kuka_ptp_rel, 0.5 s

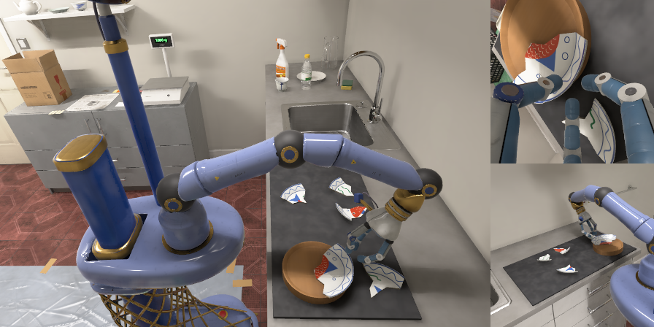R joints -3 62 -18 50 4 102 -23, 549 -81 75, -55 -11 -83, 81 18 -56, 26, tips 0 -21 146, 18 10 147, -18 10 147. Torso joints 579. Base. Camera 325 -633 767, -9 81 -57, 100 5 -7

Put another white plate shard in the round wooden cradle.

PTP_REL {A1 -13.75, A2 -18.62, A3 0.78, A4 30.51, A5 -5.52, A6 -23.23, A7 -11.13}
GRIP(25.9)
